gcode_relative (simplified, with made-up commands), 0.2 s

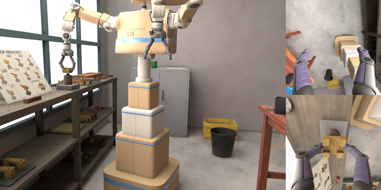R 303 -470 964, 2 1 -100, -22 97 1, 47, tips 0 -31 145, 0 32 146. L 410 273 1066, 0 0 -100, 0 -100 0, 126, tips 0 75 146, 0 -74 147. Base. Camera 1616 779 1078, -89 -43 -17, -44 90 1

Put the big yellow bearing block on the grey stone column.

T1 G91 G1 X0.6 Y0.5 Z-1.8 A0.0 B0.0 C0.0 S32.2
